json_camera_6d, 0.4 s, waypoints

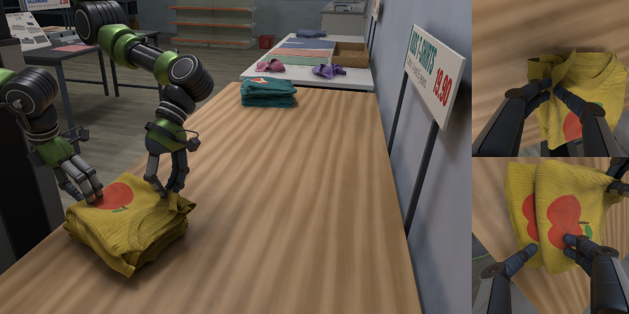R -317 84 743, 49 84 24, 71 -22 -67, 39, tips 0 -28 145, 12 28 147, -12 28 147. L -143 68 739, -3 94 33, -65 23 -72, 1, tips 0 13 146, 12 -5 148, -12 -5 147. Base. Camera 504, 0 -89 -45
{"right": {"position": [-0.317, 0.084, 0.743], "rotation": [0.506, -0.500, 0.703, 0.710, -0.223, -0.668], "gripper": 0.039, "thumb": [0.000, -0.028, 0.145], "index": [0.012, 0.028, 0.147], "middle": [-0.012, 0.028, 0.147]}, "left": {"position": [-0.143, 0.068, 0.739], "rotation": [0.760, 0.234, -0.607, -0.650, 0.235, -0.723], "gripper": 0.001, "thumb": [0.000, 0.013, 0.146], "index": [0.012, -0.005, 0.148], "middle": [-0.012, -0.005, 0.147]}, "base": [0.000, 0.000, 0.000]}

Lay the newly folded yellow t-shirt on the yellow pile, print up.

{"right": {"position": [-0.316, 0.088, 0.745], "rotation": [0.506, -0.500, 0.703, 0.710, -0.222, -0.669], "gripper": 0.040, "thumb": [0.000, -0.029, 0.145], "index": [0.012, 0.028, 0.147], "middle": [-0.012, 0.027, 0.146]}, "left": {"position": [-0.143, 0.068, 0.739], "rotation": [0.755, 0.237, -0.612, -0.655, 0.229, -0.720], "gripper": 0.000, "thumb": [0.000, -0.023, 0.123], "index": [0.012, 0.024, 0.130], "middle": [-0.012, 0.021, 0.131]}, "base": [0.000, 0.000, 0.000]}
